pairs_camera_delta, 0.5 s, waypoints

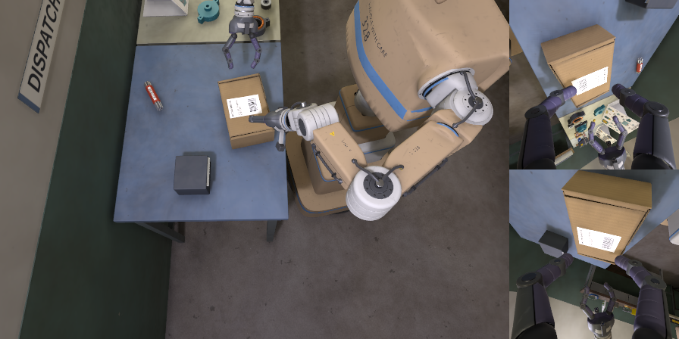R -41 -349 1083, -6 83 55, 95 -12 29, 60, tips 0 -38 146, 0 38 147. L 23 -153 1017, -46 -12 88, -89 0 -46, 50, tips 0 34 146, 0 -33 147. Base. Camera 1101, -3 -32 -95

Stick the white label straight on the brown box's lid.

R: position x=-1 y=-1 z=+0 rotation rx=+0.1 ry=+0.0 rz=+0.0 grip=+1 thumb thumb_x=+0 thumb_y=+0 thumb_z=+0 index index_x=+0 index_y=+0 index_z=+0 | L: position x=+0 y=+0 z=+1 rotation rx=+0.0 ry=+0.1 rz=+0.0 grip=+1 thumb thumb_x=+0 thumb_y=+0 thumb_z=+0 index index_x=+0 index_y=+0 index_z=+0 | base forward=+0 left=+0 turn_left=+0.0
